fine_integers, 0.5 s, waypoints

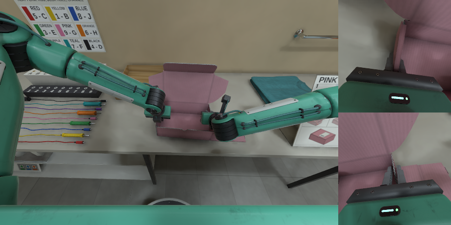R 550 -199 56, 83 -7 -55, -9 -100 0, 14. L 544 44 20, 38 -4 -93, -10 -99 0, 9. Base. Head 0 47. Camera 132 -1 509, 68 0 -73, 0 -100 0
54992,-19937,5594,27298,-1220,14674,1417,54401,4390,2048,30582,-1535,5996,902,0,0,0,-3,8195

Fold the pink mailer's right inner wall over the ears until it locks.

52992,-19936,9594,28428,-1401,12304,1417,54446,4343,1063,30524,-1551,6169,473,1,16,5,31,8195
